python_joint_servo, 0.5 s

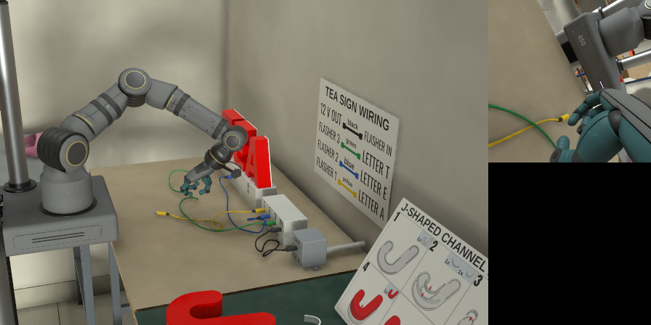R joints -34 58 -54 88 -133 -102 -35, 418 29 80, 3 31 -95, -100 7 -1, 9, tips 15 24 90, 15 55 91, 5 36 62. Torso joints 569. Base. Camera -7 -1552 839, 32 87 -37, 94 -33 2
arm.servo_j([-0.598, 1.013, -0.950, 1.535, -2.317, -1.773, -0.608])
arm.gripper.move(0.009)
arm.move_thumb(0.015, 0.024, 0.090)
arm.move_index(0.015, 0.055, 0.091)
arm.move_middle(0.005, 0.036, 0.062)
torso.move(0.569)
base.move(0.000, 0.000, 0.000)

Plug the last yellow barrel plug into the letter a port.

arm.servo_j([-0.960, 0.937, -0.980, 1.740, -2.618, -1.592, -1.010])
arm.move_index(0.015, 0.056, 0.092)
